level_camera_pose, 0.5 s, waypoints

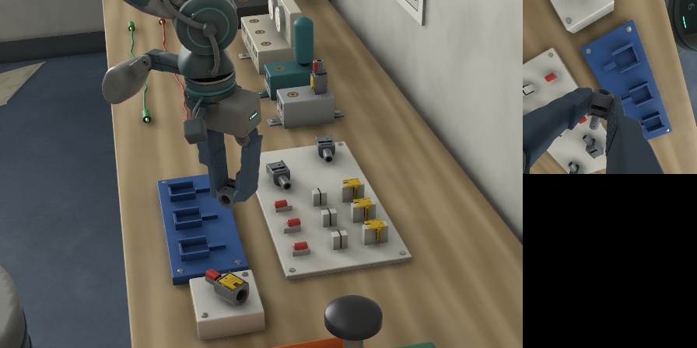R -80 596 971, 3 100 6, -85 -1 53, 25. Base. Camera 681, -2 51 86, 100 5 0
R480649493503600506415499553025 B500500500

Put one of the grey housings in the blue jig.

R469655484507600504470498595000
